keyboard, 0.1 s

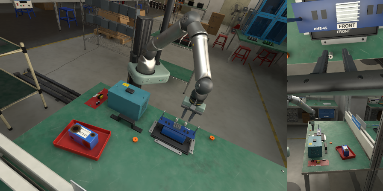R 343 549 527, 0 100 0, -90 0 44, 30. Base. Camera 662, 11 63 77, 98 -17 0

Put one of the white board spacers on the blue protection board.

> d11 f10 w11
